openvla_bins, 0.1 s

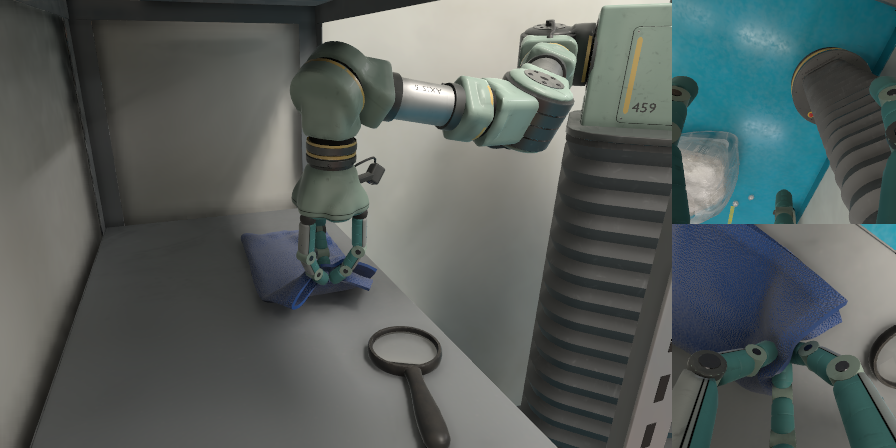R -11 63 619, -3 91 42, 32 41 -86, 5, tips 0 -14 146, 8 4 148, -8 3 147. L 564 -46 489, 0 94 34, -90 -15 41, 142, tips 0 82 147, 71 -41 147, -71 -41 147. Camera 1275, 0 -94 -34

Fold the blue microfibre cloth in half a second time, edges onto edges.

128 128 128 128 128 128 4 128 128 128 128 128 128 128 128 128 128 128 128 128 128 128 255 128 128 128 128 128 128 128 128 128
